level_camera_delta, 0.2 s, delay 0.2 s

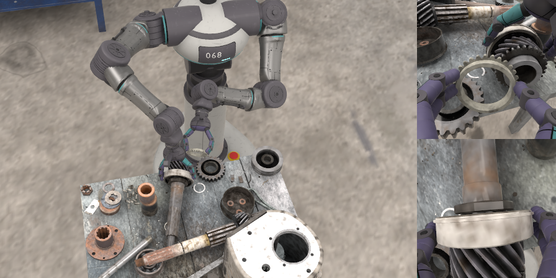R -43 1340 893, 12 93 -34, -98 17 12, 76, tips 0 -46 96, 8 41 97, -8 43 97. L 10 1326 972, -10 33 -94, -99 1 11, 45, tips 0 28 96, 8 -27 97, -8 -29 97. Camera 1394, 2 80 61, 100 -3 0

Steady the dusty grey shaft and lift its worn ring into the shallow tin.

R500500500500500500485t500524502i500483501m500483502 L562489456533504495486t500479495i500518496m500518497
